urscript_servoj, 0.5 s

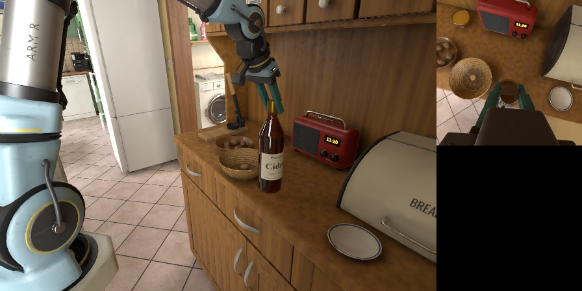R joints 8 15 -30 103 13 36 -8, 647 -453 288, 38 -27 -88, -59 -81 0, 29. Torso joints 730. Camera -47 -488 476, 88 26 -40, 26 -96 -5
servoj([0.1424, 0.2701, -0.5236, 1.8038, 0.2245, 0.6206, -0.1403])
rq_move(162)
set_torso([0.730])

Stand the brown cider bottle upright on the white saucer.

servoj([0.2008, 0.2531, -0.6270, 1.7892, 0.2516, 0.6533, -0.1711])
rq_move(253)
